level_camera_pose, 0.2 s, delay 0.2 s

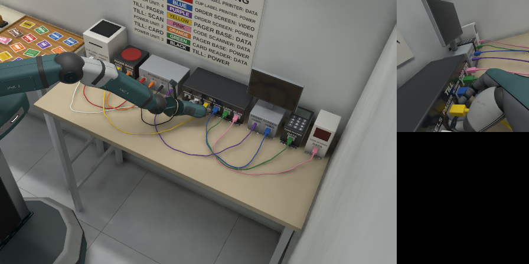R 99 1148 1187, 40 51 76, 86 7 -50, 15, tips 15 25 124, 15 67 125, 6 43 69. Base. Camera 2039, 5 74 67, 100 -6 0
R525787547540551576586507450015t500500500i500500500m500500500 B500500500

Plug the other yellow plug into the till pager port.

R524786546540551576586507450026t500489500i500514501m500500504
